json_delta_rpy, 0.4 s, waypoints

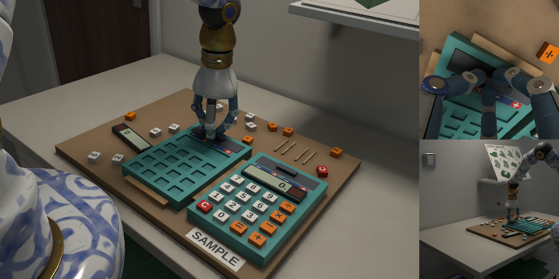R 525 58 858, 0 0 -100, -1 -100 0, 11, tips 0 -13 146, 11 6 146, -12 7 146. Base. Camera 17 -328 1252, 66 51 -55, 64 -77 5

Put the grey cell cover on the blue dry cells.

{"arm": {"position": {"x": -0.2, "y": -0.3, "z": -17.8}, "grip": 0.05, "thumb": {"thumb_x": 0.0, "thumb_y": 19.3, "thumb_z": -10.6}, "index": {"index_x": -24.2, "index_y": -13.6, "index_z": -17.2}, "middle": {"middle_x": 24.1, "middle_y": -14.0, "middle_z": -17.1}}, "base": {"forward": -0.1, "left": 0.1, "turn_left": 0.0}}
